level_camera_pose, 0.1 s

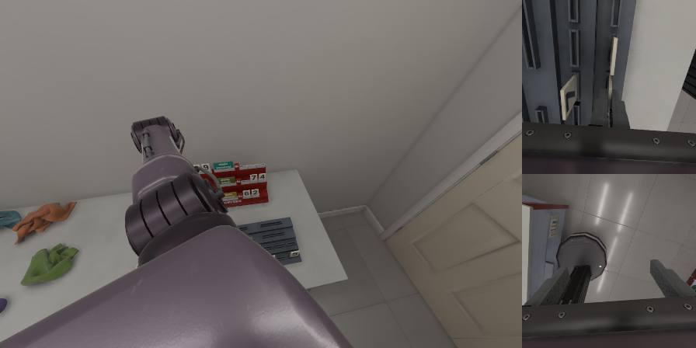R 464 394 -161, 0 100 0, 55 0 -84, 110. L -173 777 214, 1 100 0, 18 0 -98, 3. Base. Head 57 46. Camera 838, 0 73 69, 100 0 0
R616599210500600500555500416110 L457694303501600500518500402003 B500500500 E500500

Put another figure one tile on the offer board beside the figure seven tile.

L457691304501600500518500402000
